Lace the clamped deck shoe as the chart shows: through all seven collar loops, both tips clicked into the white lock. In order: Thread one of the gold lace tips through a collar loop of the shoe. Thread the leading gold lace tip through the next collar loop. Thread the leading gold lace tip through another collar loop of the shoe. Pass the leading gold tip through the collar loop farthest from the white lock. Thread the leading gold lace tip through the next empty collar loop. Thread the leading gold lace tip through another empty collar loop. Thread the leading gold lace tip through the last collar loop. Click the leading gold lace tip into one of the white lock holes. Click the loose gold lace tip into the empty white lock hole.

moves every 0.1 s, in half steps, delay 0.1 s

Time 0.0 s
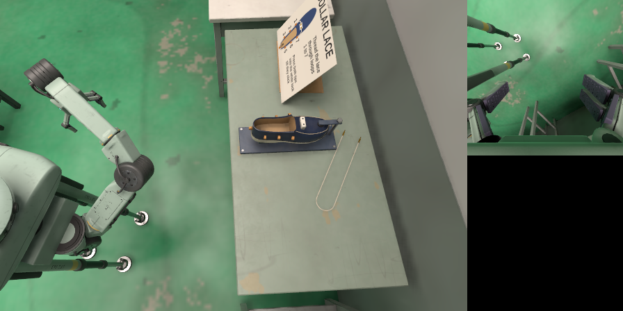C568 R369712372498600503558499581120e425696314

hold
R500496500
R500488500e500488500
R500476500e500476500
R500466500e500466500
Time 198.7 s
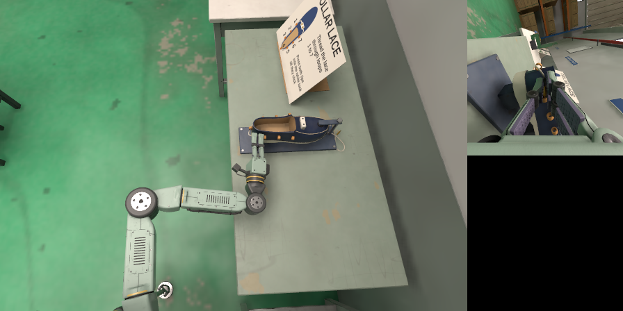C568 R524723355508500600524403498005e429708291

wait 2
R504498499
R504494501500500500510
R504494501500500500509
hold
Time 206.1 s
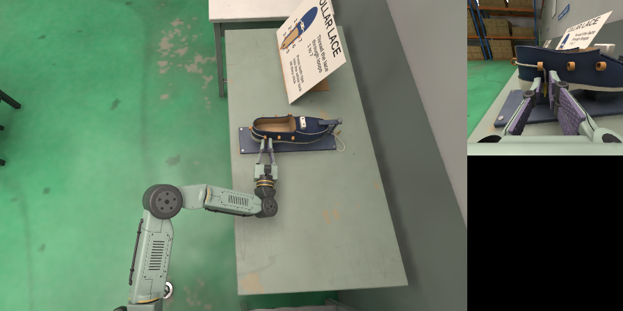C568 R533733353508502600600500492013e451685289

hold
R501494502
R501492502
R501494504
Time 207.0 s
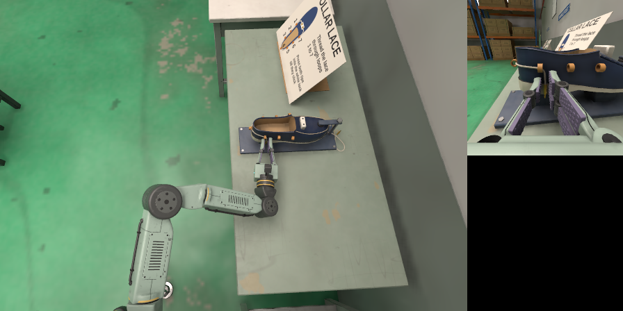C568 R533732353507502600600500493009e451684289

hold
R503498503500502500491
hold
hold
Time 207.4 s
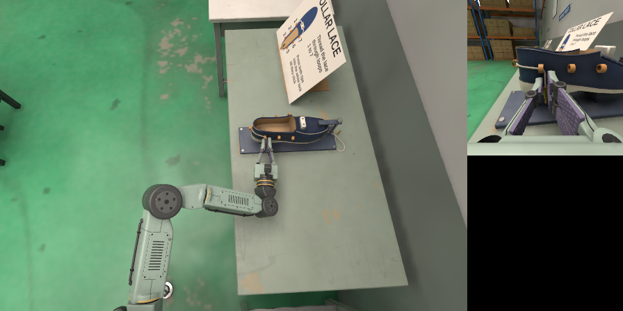C568 R533731353507503600600500493005e451684289

hold
R501500504
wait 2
R501500502502502499510
R501500502502502499505
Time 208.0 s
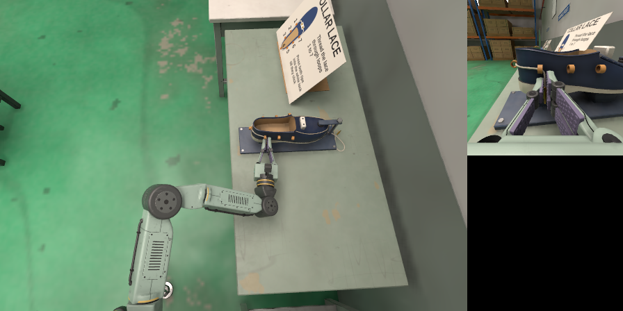C568 R533731353508502600600500492004e450684289

R501500502500500500500
hold
hold
hold
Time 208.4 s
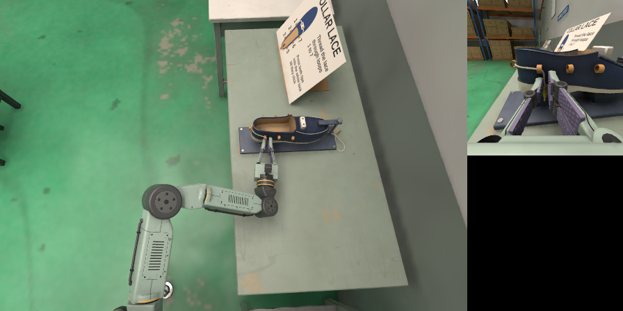C568 R533731353508502600600500492010e451684289

hold
hold
hold
hold
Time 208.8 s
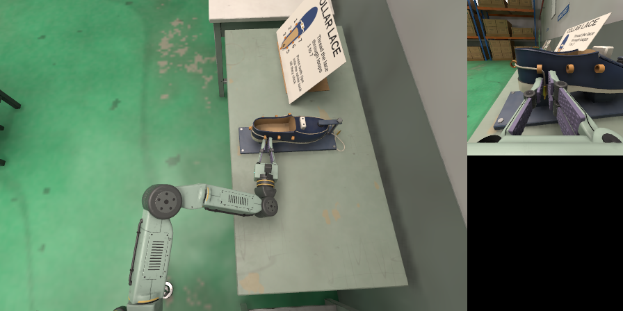C568 R533731353508502600600500492010e451684289

hold
hold
hold
hold
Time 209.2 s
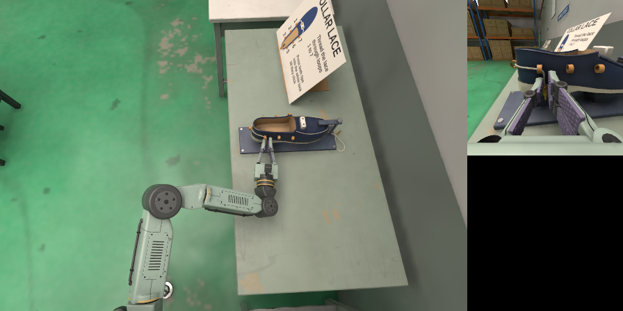C568 R533731353508502600600500492010e451684289

hold
hold
hold
hold
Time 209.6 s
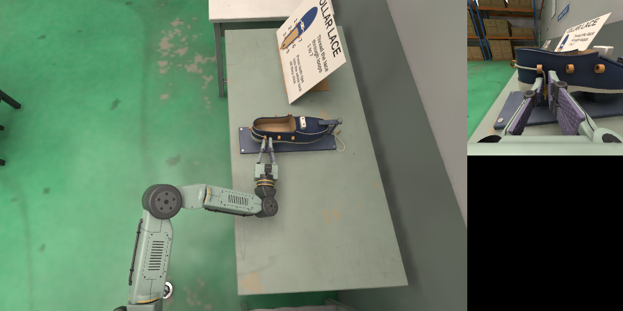C568 R533731353508502600600500492010e451684289

hold
hold
hold
hold
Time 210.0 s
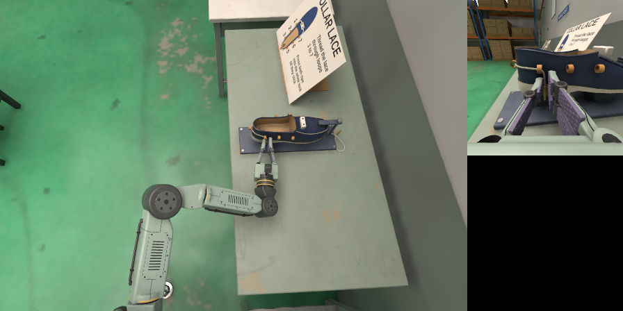C568 R533731353508502600600500492010e451684289

hold
hold
hold
hold
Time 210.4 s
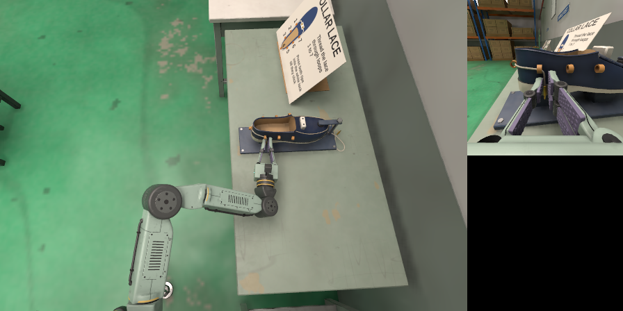C568 R533731353508502600600500492010e451684289

hold
hold
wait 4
R499502502500500500489
hold
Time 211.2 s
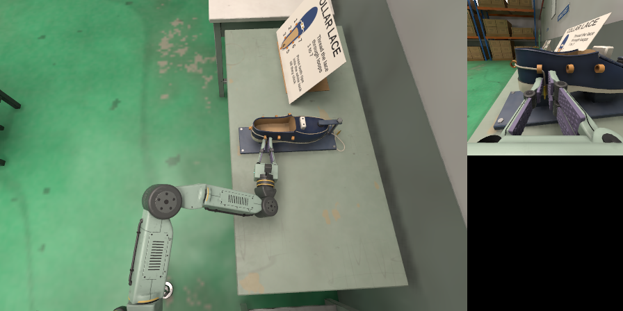C568 R533731353508502600600500492010e451684289

hold
hold
hold
hold
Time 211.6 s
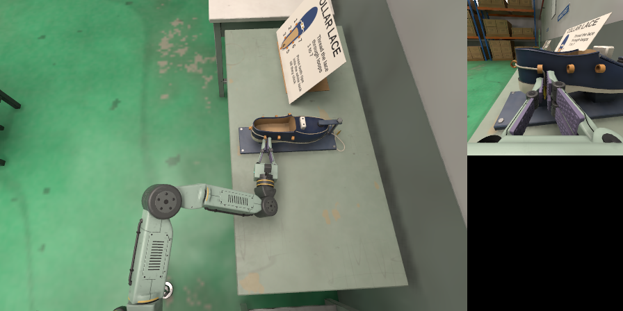C568 R533731353508502600600500492005e450684289

hold
hold
R500502485494496485500e502500499
R502502470488490472500
R508502460486486466500
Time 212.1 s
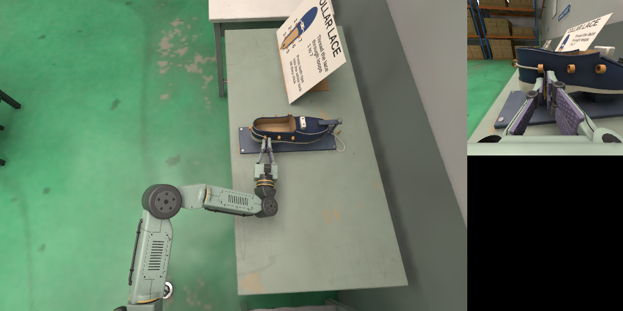C568 R533732351506504600600493494004e451685289

R516506460486486466500
R526510460488486466500
R530512460491484467500
R533512462492484465500
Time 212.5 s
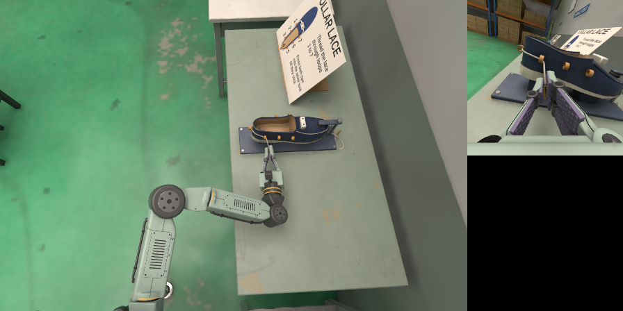C568 R537733342498513599595468506004e456692290

R530512467495484466500
R526512474499484465500
R519510480501484466500
R508502492504484468500
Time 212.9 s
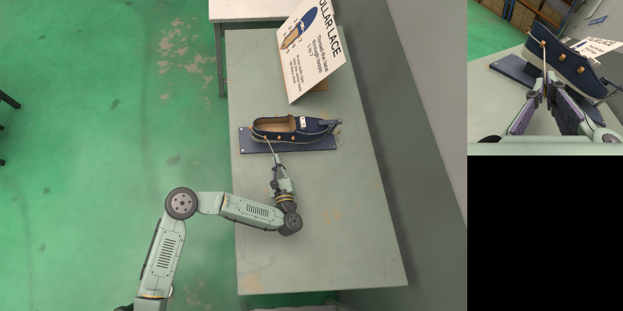C568 R544736336489518598580443519004e464701289

R500492500505484467500
R491482511510484468500e506508498
R486474516512484468500
R483466519514486469500
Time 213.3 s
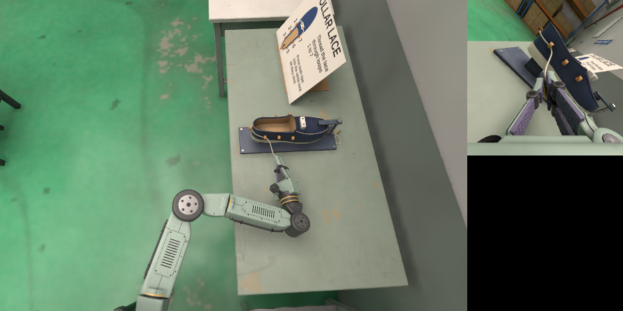C568 R543733337482516597563426523004e466704289

R479464522516486469500
R478466527519486470500
R482472526519486472500
R485476527521488471500
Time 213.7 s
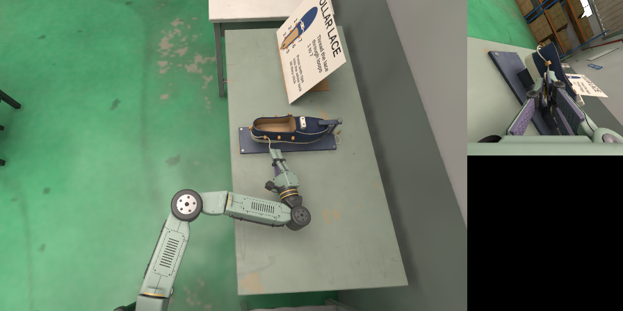C568 R539726342475509596542411519004e465705289

R487482527522490473500
R490490524517492481500
R494494516513494488500
R498498509507498494500
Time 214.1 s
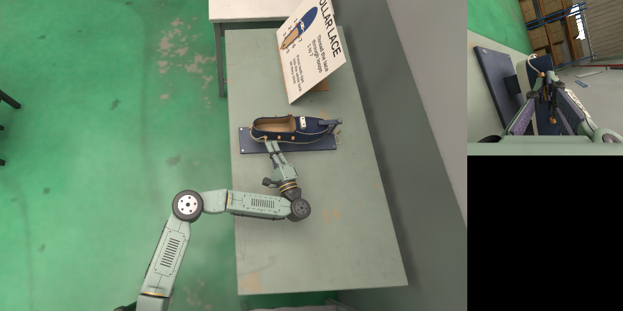C568 R536722347469500595525403509004e466708289

R501500502501500498500
hold
hold
R497500505
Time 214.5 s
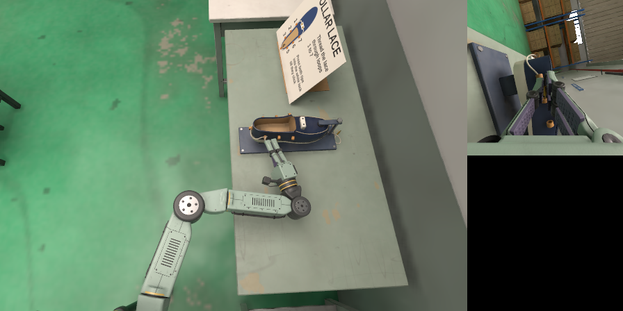C568 R536722348468499595523403507004e466708289

R496500509
R497500511
R499500511
R500502506500502500500
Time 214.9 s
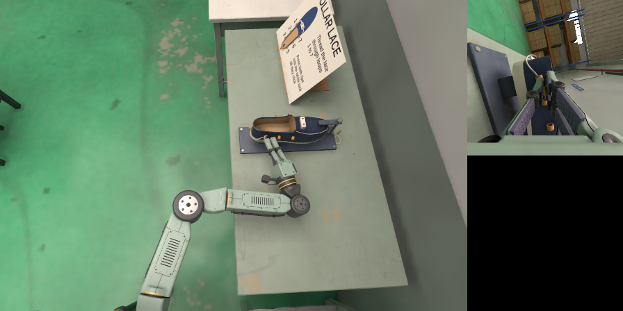C568 R535722350468499595523403507004e465708289

R503502503
R505502503500504500500
R505502505502508499500
R504502507502516501500e475490507
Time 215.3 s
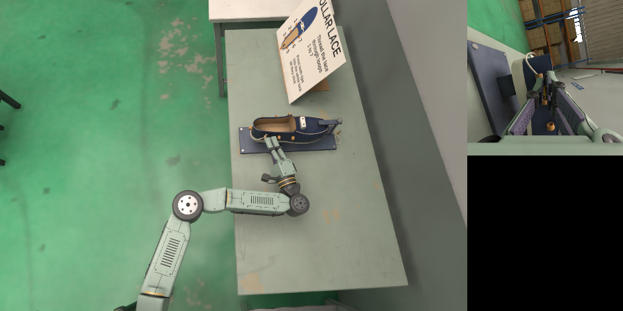C568 R536723351472499596523403506004e464708289

R503502510502526501500e451484511
R503500510500530500500
R503500510498530499500
R502502508498524499500
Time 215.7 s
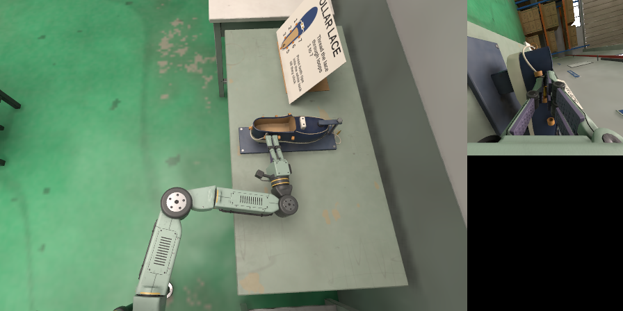C568 R537723353494499600524403500004e453705291

R502502506498518501500
R501500502498510501500
hold
hold
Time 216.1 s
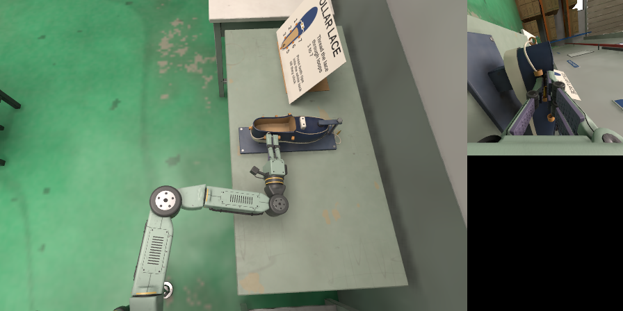C568 R537723353500500600524403500004e448705292

hold
R501496502
R502494501500500500510
R502496499500500500509
hold
